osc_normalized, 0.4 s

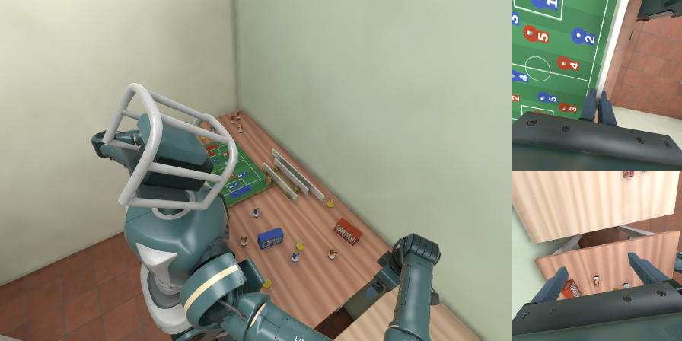R 461 -389 209, 0 0 -100, -100 -3 0, 110. L 201 443 109, 0 -5 -100, -100 -1 0, 7. Base. Camera 10 -395 925, 38 59 -72, 85 -53 1

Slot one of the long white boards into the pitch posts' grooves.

[0.000, 0.000, 0.000, 0.000, 0.000, 0.000, -1.00, 0.001, 0.018, -0.085, 0.008, -0.006, 0.000, 1.00, 0.000, 0.000, 0.000]
